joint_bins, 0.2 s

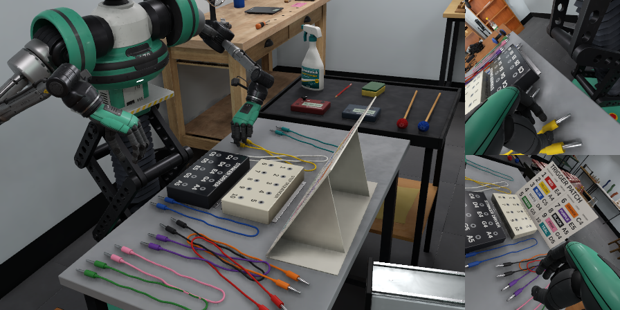R joints -12 62 28 130 85 -79 -15, 368 -298 1043, -1 0 -100, 74 67 0, 18, tips 15 30 124, 21 63 125, 4 63 125, -12 64 122, -27 66 109. L joints -26 60 1 122 88 -66 -71, 254 243 822, -5 -1 -100, -4 100 -1, 8, tips 15 -30 124, 15 -63 125, 6 -44 75, -10 -40 66, -21 -39 60. Torso joints 313. Base. Camera 1226 -907 1550, -59 67 -46, 77 63 -7

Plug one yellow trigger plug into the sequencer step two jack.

128 127 129 128 128 128 128 48 128 128 128 128 128 128 128 128 128 128 128 128 128 128 128 129 127 126 126 127 129 127 23 128 128 128 128 128 128 128 128 128 128 128 128 128 128 128 128 128 128 128
